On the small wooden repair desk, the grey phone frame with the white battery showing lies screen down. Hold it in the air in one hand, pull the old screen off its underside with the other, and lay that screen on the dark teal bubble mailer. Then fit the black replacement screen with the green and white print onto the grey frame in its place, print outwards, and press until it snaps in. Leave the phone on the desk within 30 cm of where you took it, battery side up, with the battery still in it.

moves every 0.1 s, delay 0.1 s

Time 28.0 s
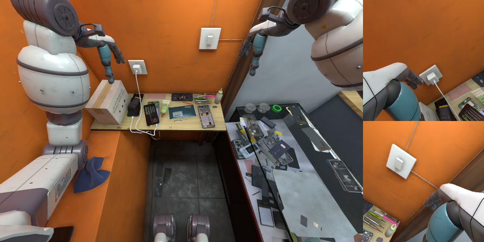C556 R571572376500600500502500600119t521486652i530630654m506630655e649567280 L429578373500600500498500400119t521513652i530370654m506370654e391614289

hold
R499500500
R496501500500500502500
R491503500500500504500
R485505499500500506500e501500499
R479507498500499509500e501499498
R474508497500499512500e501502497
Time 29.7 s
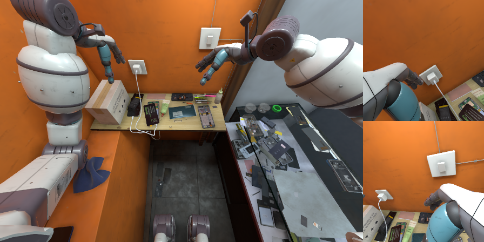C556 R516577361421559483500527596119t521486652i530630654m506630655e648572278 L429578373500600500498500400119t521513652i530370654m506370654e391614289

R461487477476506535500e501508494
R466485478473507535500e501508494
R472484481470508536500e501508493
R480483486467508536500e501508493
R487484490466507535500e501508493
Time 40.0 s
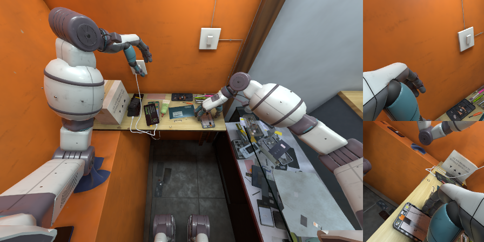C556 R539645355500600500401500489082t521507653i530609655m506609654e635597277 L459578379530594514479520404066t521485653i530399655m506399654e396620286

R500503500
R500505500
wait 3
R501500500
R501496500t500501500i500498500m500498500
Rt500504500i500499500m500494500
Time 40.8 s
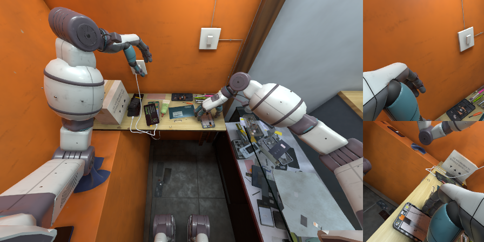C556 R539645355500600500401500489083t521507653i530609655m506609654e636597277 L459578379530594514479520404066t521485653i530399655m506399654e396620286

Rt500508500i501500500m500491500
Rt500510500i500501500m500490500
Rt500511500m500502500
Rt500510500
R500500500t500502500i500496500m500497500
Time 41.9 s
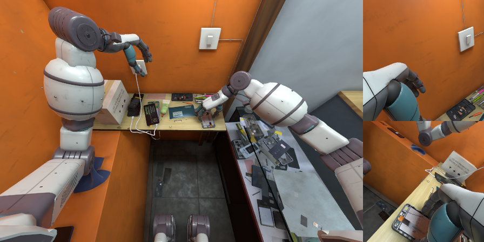C556 R539643355499600500401499489060t521520653i530602655m506600654e636597277 L459578379530594514479520404066t521485653i530399655m506399654e396620286

Rt500504500i500497500m500495500
Rt500505500i500497500m500494500
Ri500497500
Rt501505500i500497500
Rt501505500m500494499
Rt501506500i500497500
Rt501506499m500493499
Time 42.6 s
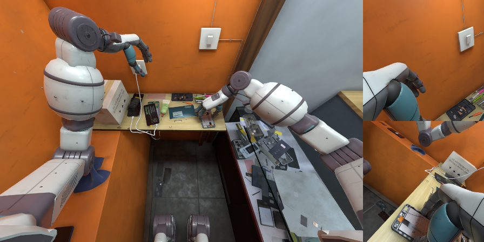C556 R539643355499600500401499488053t522525653i530597655m506599655e636597277 L459578379530594514479520404066t521485653i530399655m506399654e396620286

Rt500506499i500497500
R501502501t501507499
Ri500497499m500492498
Rt501508498i500497499
R501501500500501500500t501509498i500496499
Rt501511498m500491498
Rt501512498i500495500
R500500500t501513498i500494500
hold
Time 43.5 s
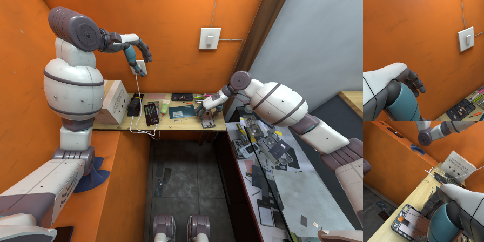C556 R539643355499600500401499489052t522525653i530596654m505599655e636597277 L459578379530594514479520404066t521485653i530399655m506399654e396620286

R500499500t501515497i500493499m500490498
hold
Rt501517497i500492499
R500498500
Rt501519496i500491499m501489498
R500497501
R500496500t502521495i500490498
R500494500
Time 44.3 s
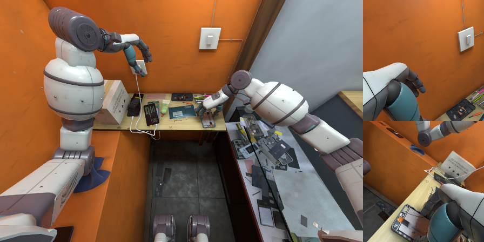C556 R539642355499600500401499489052t522525653i530595655m506598655e636596277 L459578379530594514479520404066t521485653i530399655m506399654e396620286

R500493500t502523495i500489498m500488497
R500492500
hold
hold
R500500500
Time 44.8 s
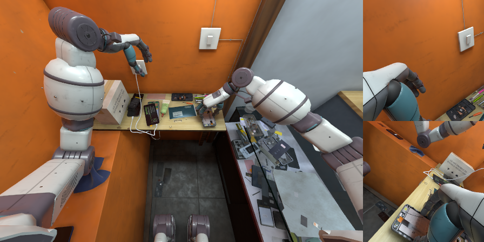C556 R539639355499600500401499489052t521525653i530595654m506598655e636596277 L459578379530594514479520404066t521485653i530399655m506399654e396620286

hold
R500499500
R500494501e498499499 L500495500e497494500
R500487501e495497498 L500488500e493485499
R500480501501500500500e494491497 L500479500501500500500e490476498
R500475501e494486497 L500474499e490471498
R500469501e494482498 L500469499e491467500
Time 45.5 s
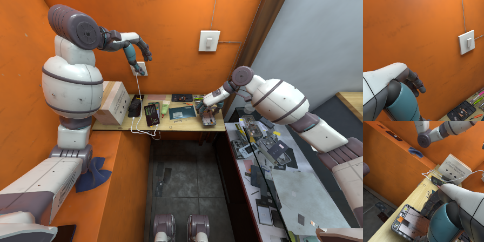C556 R539638357499600501401499489052t521525653i530595654m506598655e634597278 L459576381530594514479521404066t521485653i530399655m506399654e392616287

R500472501e494481498 L500473499e493470498
R500477500e495481497 L500477500501500500500e495473495
R500479500501500500500e495480496 L500479500e496475494
R500477501e495479496 L500477500e496472494
R500477500e494478497 L500478499e496472493
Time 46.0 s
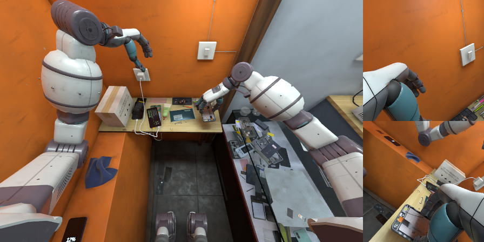C556 R539637363499600502401499489052t521525653i530595654m506598655e631600282 L459575386530594515479522405066t521485653i530399655m506399654e390613291

R500477500e494478496 L500477499e497472493
R499478500e493478496 L500478500e497472492
R500479500e493478495 L500479500e497471491
R500481499e492478494 L500482499e497472489
R500483498e491480493 L500484500e497473487
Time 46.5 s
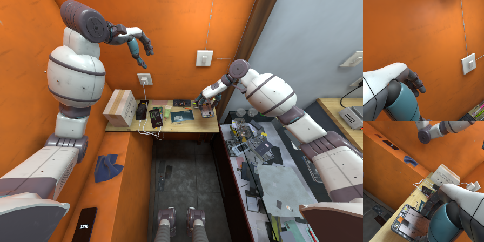C556 R539640372499600502401499489052t521525653i530595654m506598655e628603288 L460578395530594515479522405066t521485653i530399655m506399654e388612296

R499490497e489483491 L500491500499500500500e498475485
R500499497499500499500e489490492 L500500500e498482486
R500505497498500499500e492499495 L500507500499500500500e498493491
hold
R500500501500500500500 L499500501
